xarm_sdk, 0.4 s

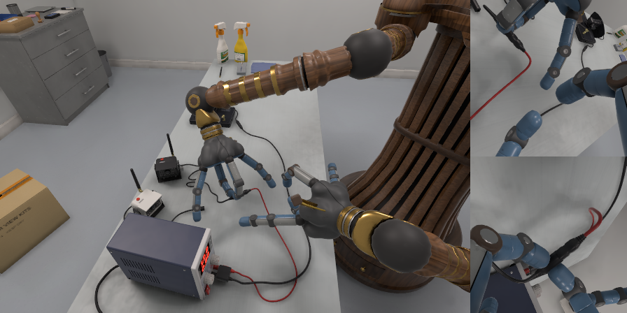R 833 -155 79, 9 67 -74, 8 73 68, 6, tips 0 -12 161, 116 0 177, 0 13 162, -116 0 177. L 741 -59 138, -5 -91 -41, 4 -41 91, 30, tips 0 24 163, 141 0 162, 0 -25 163, -144 0 159. Camera 1087 236 654, -41 -62 -67, -82 57 -4
right.set_servo_cartesian([832.8, -155.3, 79.0, 137.5, 0.5, 173.3])
right.set_gripper_position(26)
right.move_thumb(0.0, -12.2, 161.4)
right.move_index(115.5, 0.2, 176.9)
right.move_middle(-0.3, 13.4, 161.6)
right.move_ring(-116.1, -0.3, 176.8)
left.set_servo_cartesian([740.5, -59.1, 138.0, 114.2, 3.0, -1.5])
left.set_gripper_position(129)
left.move_thumb(0.0, 24.4, 162.9)
left.move_index(141.2, 0.0, 161.8)
left.move_middle(-0.1, -24.8, 162.6)
left.move_ring(-144.0, -0.3, 159.5)

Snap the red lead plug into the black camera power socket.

right.set_servo_cartesian([832.1, -159.7, 72.5, 154.1, 0.1, 172.9])
right.set_gripper_position(0)
right.move_thumb(0.0, -1.6, 152.8)
right.move_index(115.1, 0.2, 176.9)
right.move_middle(1.2, -3.6, 148.6)
right.move_ring(-115.7, -0.3, 176.9)
left.set_servo_cartesian([723.1, -17.1, 175.8, 129.1, 6.0, 7.0])
left.move_thumb(0.0, 24.1, 162.9)
left.move_index(146.1, 0.0, 157.6)
left.move_middle(-0.2, -25.1, 162.8)
left.move_ring(-146.3, -0.3, 157.8)
